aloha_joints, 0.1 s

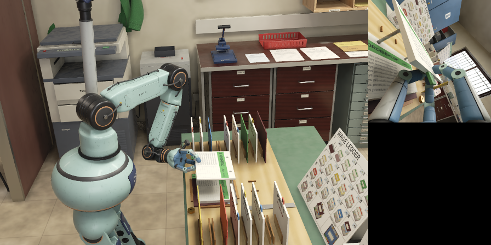R joints -38 75 130 83 -103 82, 372 2 127, 77 -64 9, -56 -59 57, 1, tips 0 -5 145, 11 8 145, -6 3 141. Torso joints 321. Base. Camera 309 -1528 1058, 1 90 -44, 100 -4 -5
[-0.667, 1.317, 2.260, 1.445, -1.790, 1.437, 0.00, 0.000, -0.005, 0.145, 0.011, 0.008, 0.145, -0.006, 0.003, 0.141, 0.321, 0.000, 0.000, 0.000]

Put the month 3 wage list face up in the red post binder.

[-0.666, 1.332, 2.248, 1.445, -1.791, 1.440, 0.08, 0.000, 0.014, 0.132, -0.012, -0.009, 0.126, 0.011, -0.006, 0.129, 0.321, 0.000, 0.000, 0.000]
